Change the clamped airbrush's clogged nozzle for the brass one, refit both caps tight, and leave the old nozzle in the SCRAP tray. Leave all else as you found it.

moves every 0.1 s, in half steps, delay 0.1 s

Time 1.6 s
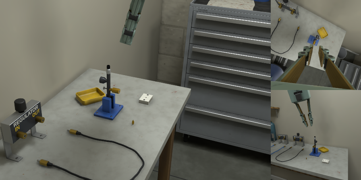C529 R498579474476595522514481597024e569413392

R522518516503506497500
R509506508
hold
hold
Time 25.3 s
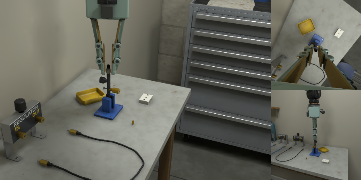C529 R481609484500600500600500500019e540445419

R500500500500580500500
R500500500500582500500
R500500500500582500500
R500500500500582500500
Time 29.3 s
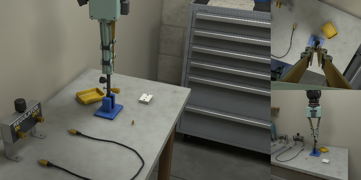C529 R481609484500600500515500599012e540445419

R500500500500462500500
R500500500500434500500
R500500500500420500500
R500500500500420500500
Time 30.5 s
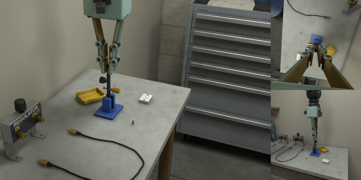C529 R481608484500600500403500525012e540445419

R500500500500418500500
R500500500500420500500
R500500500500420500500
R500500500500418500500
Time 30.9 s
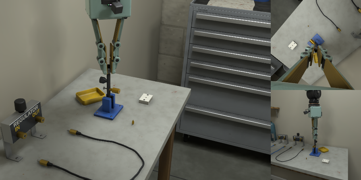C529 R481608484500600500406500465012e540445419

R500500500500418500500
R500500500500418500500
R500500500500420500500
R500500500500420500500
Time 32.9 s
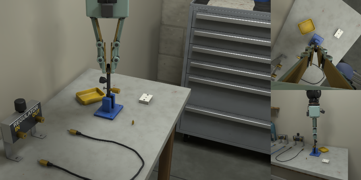C529 R481608484500600500600500505012e541445419

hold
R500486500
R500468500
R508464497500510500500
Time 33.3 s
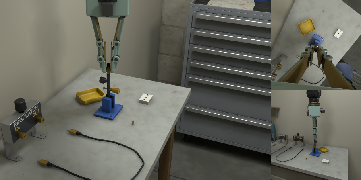C529 R481606484500600500600500504012e541444419

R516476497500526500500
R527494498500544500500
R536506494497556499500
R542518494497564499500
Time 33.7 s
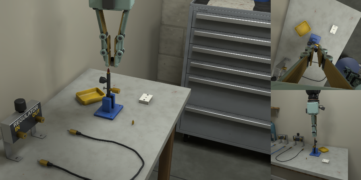C529 R486602484500600500598500481013e544440417

R544526494499568498500
R546540493502570499500
R546552493502572499500
R544568494500570500500
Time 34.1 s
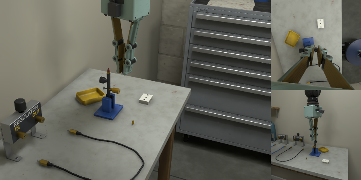C529 R495609482500600500576500435012e547439418

R540582493499564498500
R534594495499552498500
R526594496500538500500
R516584497500524500500
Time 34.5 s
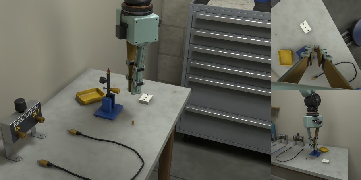C529 R503627481500600499542499409012e546446425

R508572497502514499500
R504556499502506499500
R502544499
R502530499
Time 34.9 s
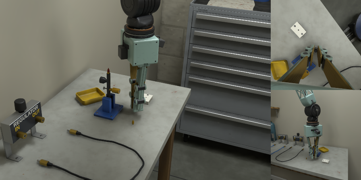C529 R505642481500600500533500406012e542455432

R500522500501502502512
R500512500
R500504500500500500500
hold
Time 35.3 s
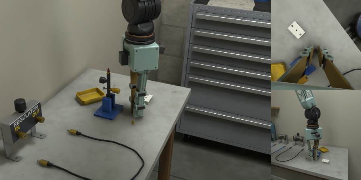C529 R505645481500600500532500405023e541459434

hold
hold
R500476500
R500448500
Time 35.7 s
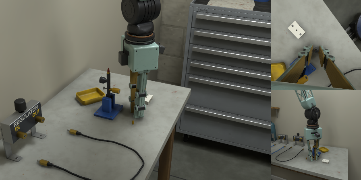C529 R505645481500600500533500406024e541459434

R496420499501504502500
R490414501503510503500
R480408502504522507500
R470406504504534511500
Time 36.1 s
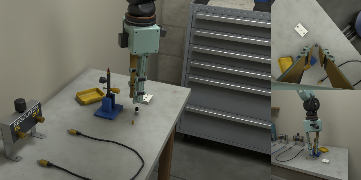C529 R504629481498600502528503404024e546449428

R458412506504546518500
R449422506505554522500
R446434507504558526500
R446448507502558527500
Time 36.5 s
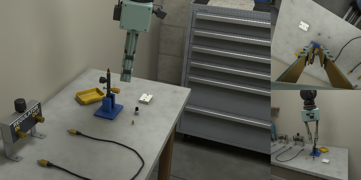C529 R494611482486599509492508401024e551436418

R453464509500552525500
R458478506497544524500
R468492504499534522500
R478504503499524515500
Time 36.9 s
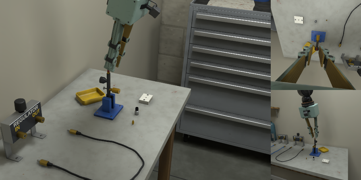C529 R485604483474595516456503410024e553432413

R488518502499512509500
R496524501
R498518501
R500508500501498502476
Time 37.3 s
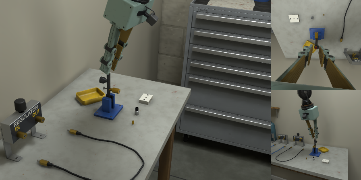C529 R482607484471594517448500414024e552433414

hold
R499500498500500500500
hold
hold
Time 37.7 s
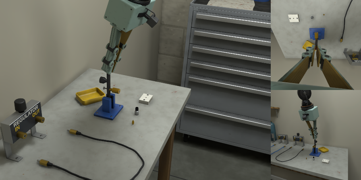C529 R482608484470594517449500414006e552434414

R500500500
hold
hold
R500490500
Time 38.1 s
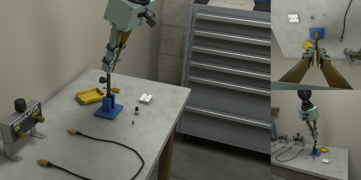C529 R482608484470594517449500414005e552434414

R499480503
R489480512498504501500
R479494526496510501500
R464518544495518504500
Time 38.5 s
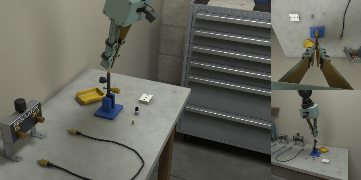C529 R481605485470594517447499415005e553432413

R455538555495522504500
R450560559496524506500
R452572554496522506500
R460578545498518507500
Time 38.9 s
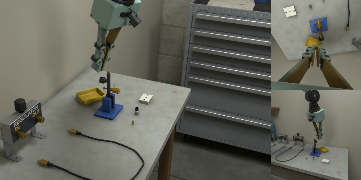C529 R472614496472595516434493425005e546443421

R470578535500514506500
R480570523502510506500
R488560515502506506500
R496546506501504504500
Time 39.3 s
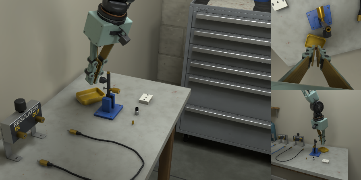C529 R466630503471594517428490431005e538457431

R499532503
R499518498
hold
hold
